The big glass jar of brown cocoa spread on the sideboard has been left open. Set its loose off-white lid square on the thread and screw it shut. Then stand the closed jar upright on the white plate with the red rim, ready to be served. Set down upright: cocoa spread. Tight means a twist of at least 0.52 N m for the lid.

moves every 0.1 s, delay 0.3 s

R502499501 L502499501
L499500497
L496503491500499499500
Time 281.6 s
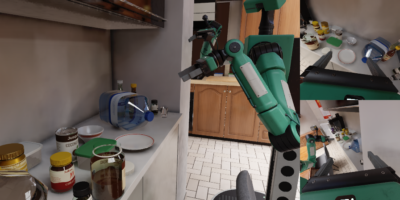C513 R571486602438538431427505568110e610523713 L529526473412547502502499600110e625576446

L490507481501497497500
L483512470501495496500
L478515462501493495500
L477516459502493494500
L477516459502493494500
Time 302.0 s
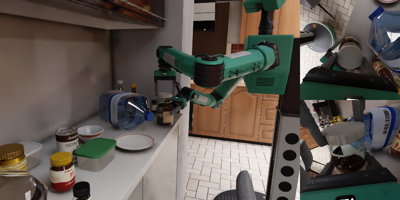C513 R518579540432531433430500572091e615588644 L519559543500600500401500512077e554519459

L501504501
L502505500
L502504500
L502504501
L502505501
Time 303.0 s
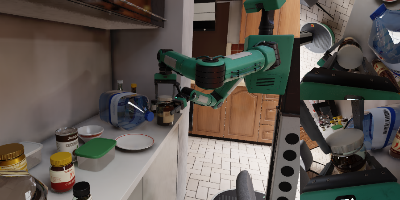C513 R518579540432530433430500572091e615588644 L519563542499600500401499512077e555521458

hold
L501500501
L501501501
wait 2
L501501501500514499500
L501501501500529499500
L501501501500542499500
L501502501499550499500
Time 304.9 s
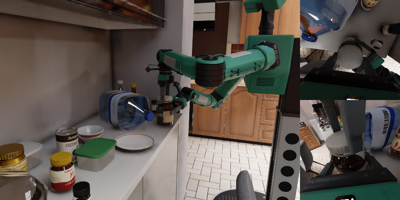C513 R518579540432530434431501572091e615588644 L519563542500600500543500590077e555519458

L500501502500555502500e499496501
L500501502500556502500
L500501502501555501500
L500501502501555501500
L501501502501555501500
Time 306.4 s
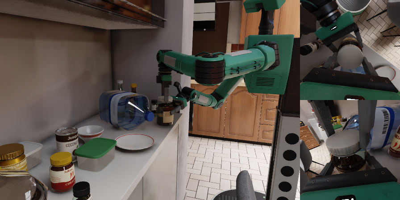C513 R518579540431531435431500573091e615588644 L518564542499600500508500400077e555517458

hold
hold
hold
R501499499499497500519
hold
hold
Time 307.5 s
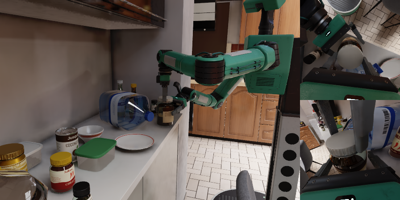C513 R518579540431530434431500572110e615588644 L519564543499600500488499401077e554517458

R529496522501497498500 L503481492501499500500
R529494518501497498500 L507475477500496500500
R524495513502498499500 L510478463500494500500
R517496507501498500500 L511483454500493500500
R509497503 L510489451500492500500
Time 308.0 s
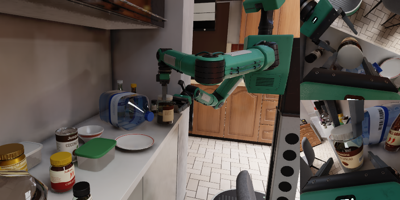C513 R527578549434533432429501570110e620590654 L519561541500600501489501401077e555516456

R504499502 L507491451500492500500
L504492451499491500500
L500493452499491500500
L492494453500491500500
L483494454500489500500
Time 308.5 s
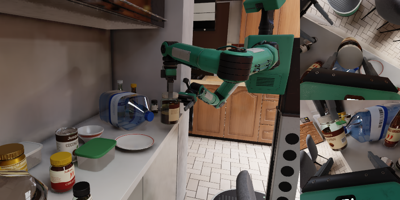C513 R535576552436535431427500568110e624591660 L523554517500600502502502400077e573512439

L474496460499489500500
L466497466499489500500
L460497472500489500500
L457497477500490501500e480500511
L457497480500490501500
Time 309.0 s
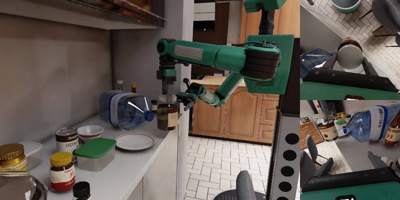C513 R535576552436535431427500568110e624591660 L516553491500600501521501402077e585509430

R502498501 L457496481500490501500
L462500483499492501500
L471505487499494501500
L483508493500496500500
L493507499500498500500
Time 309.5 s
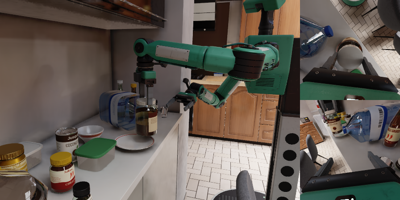C513 R535576552436535431427500568110e624591660 L493553477500600502540501408077e576510436

L499504502
hold
hold
hold
hold
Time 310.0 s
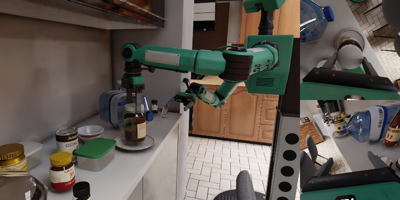C513 R535576552436535431427500568110e624591660 L483558472500600501546501411077e571512440

L502497501
L501499500
L501501500
L502502500
L502501501
L502501501
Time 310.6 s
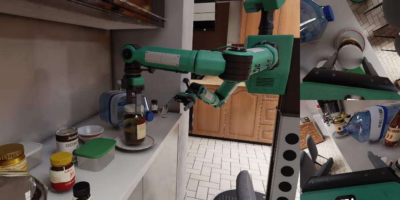C513 R535576553436535431427500568110e624591660 L483559472500600501546501411077e571512440

L502501501
L502501501
L502501501
L502502501
L501496501
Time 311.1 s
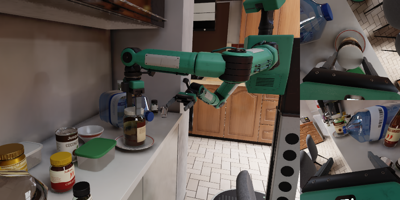C513 R535576552436535431427500568110e624591660 L483562472500600501546501411077e571513440

L501496500
hold
hold
hold
hold
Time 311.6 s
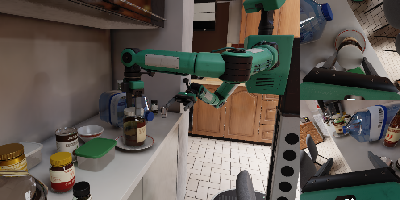C513 R535577552436535431427501568110e624591660 L483562472500600501546501411077e571513440

L502498501
hold
L502499501
hold
L501499500
hold
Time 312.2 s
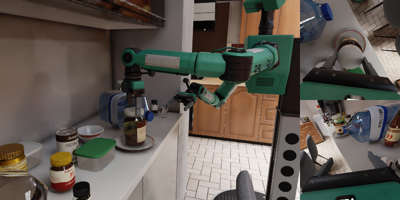C513 R535576553436535431427500568110e624591660 L483562472500600501546501411077e571513440

L502497501
L502497501
hold
hold
L502496501
hold
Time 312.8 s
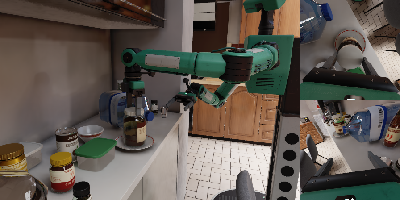C513 R535577552436535431427500568110e624591660 L483562472500600501546501411077e571513440

hold
hold
L502496501500500500527
L502498501
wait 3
L501495501
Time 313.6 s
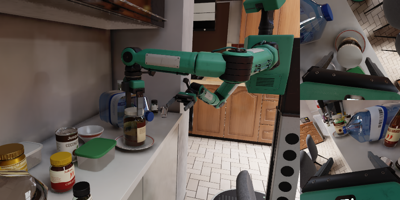C513 R535576553436535431427500568110e624591660 L483561472500600501546501411104e571513440

L501489501
L507480502499500503500
L516470504498500507500
L526470506497500511500
L533480509496500514500
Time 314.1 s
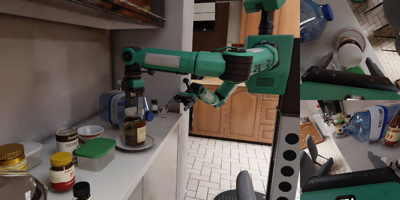C513 R535576553436535431427500568110e624591660 L483560472500600501546501411104e571512440

L537488511495500516500
L537490511495500516500
L533491510496500514500
L527492509496500512500
L520494507497500509500
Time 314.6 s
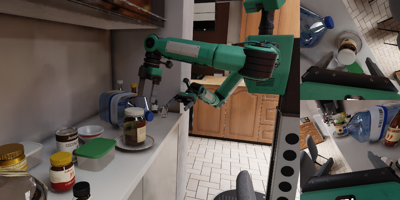C513 R535576552436535431427500568110e624591660 L497549476478597494545505411104e586509430

L513496504499500505500
L507497502500500502500
L504498501
L502499501
hold
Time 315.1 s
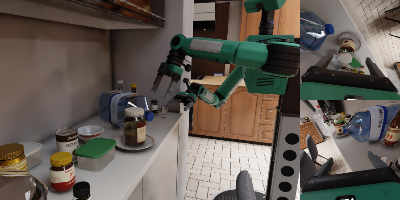C513 R535576553436535431427500568110e623591660 L510545480459590488544508411104e599506424

hold
hold
hold
hold
hold
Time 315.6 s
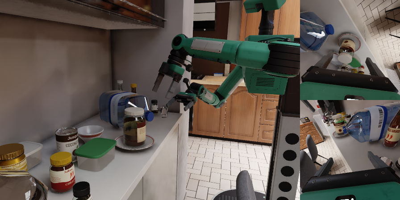C513 R535576552436535431427500568110e623591660 L510545480459590488544508411104e600506424

hold
hold
hold
hold
hold
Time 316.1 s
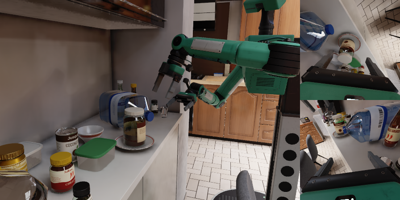C513 R535576552436535431427500568110e623591660 L510545480459590488544508411104e600506424

done
